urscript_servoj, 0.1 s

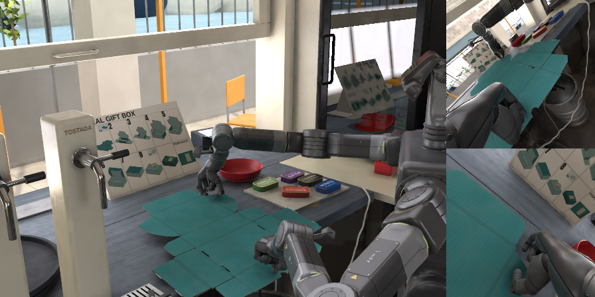R joints 82 20 -69 46 57 -85 51, 650 -221 33, -27 14 -95, 84 -44 -31, 25, tips 16 19 107, 16 74 108, 6 44 75, -10 40 66, -21 39 59. L joints 56 62 -72 133 53 -44 23, 358 106 -1, 13 -17 -98, -59 78 -21, 0, tips 21 -44 80, 17 -48 125, 6 -43 75, -10 -40 66, -22 -39 60. Torso joints 378. Base. Camera 84 1285 729, 31 -90 -31, -95 -32 -2
servoj([1.4271, 0.3514, -1.2114, 0.8038, 0.9964, -1.4797, 0.8866]) # right
rq_move(190) # right
set_thumb([0.016, 0.019, 0.107]) # right
set_index([0.016, 0.074, 0.108]) # right
set_middle([0.006, 0.044, 0.075]) # right
set_ring([-0.010, 0.040, 0.066]) # right
set_little([-0.021, 0.039, 0.059]) # right
servoj([0.9723, 1.0861, -1.2566, 2.3299, 0.9252, -0.7725, 0.3953]) # left
rq_move(255) # left
set_thumb([0.021, -0.044, 0.080]) # left
set_index([0.017, -0.048, 0.125]) # left
set_middle([0.006, -0.043, 0.075]) # left
set_ring([-0.010, -0.040, 0.066]) # left
set_little([-0.022, -0.039, 0.060]) # left
set_torso([0.378])
set_base([0.000, 0.000, 0.0000])

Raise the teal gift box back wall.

servoj([1.3948, 0.3574, -1.2131, 0.8234, 0.9836, -1.4579, 0.9046]) # right
rq_move(189) # right
set_index([0.017, 0.075, 0.108]) # right
servoj([0.9595, 1.0861, -1.2615, 2.3228, 0.9121, -0.7618, 0.3922]) # left
set_thumb([0.022, -0.044, 0.080]) # left
set_middle([0.006, -0.044, 0.075]) # left
set_little([-0.022, -0.038, 0.059]) # left
set_base([0.000, 0.000, 0.0002])
